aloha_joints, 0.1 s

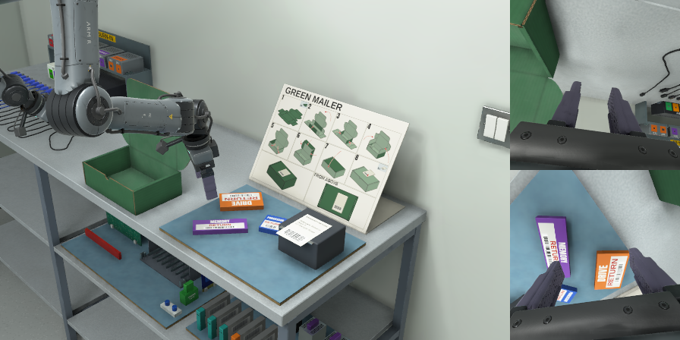R joints -22 11 0 97 -16 -63 56, 319 -289 957, 18 -3 -98, 59 80 9, 94. L joints -34 28 -27 104 16 -23 19, 296 217 994, 67 -11 -73, 16 99 -1, 40. Torso joints 767. Base. Camera -709 -1158 1701, 73 51 -47, 57 -82 1
[-0.588, 0.492, -0.472, 1.824, 0.274, -0.398, 0.340, 0.43, -0.385, 0.184, -0.006, 1.697, -0.272, -1.105, 0.984, 1.00, 0.767, 0.000, 0.000, 0.000]

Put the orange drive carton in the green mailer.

[-0.586, 0.490, -0.473, 1.822, 0.275, -0.400, 0.339, 0.43, -0.213, 0.108, 0.109, 1.532, -0.338, -1.209, 1.007, 1.00, 0.767, 0.000, 0.000, 0.000]
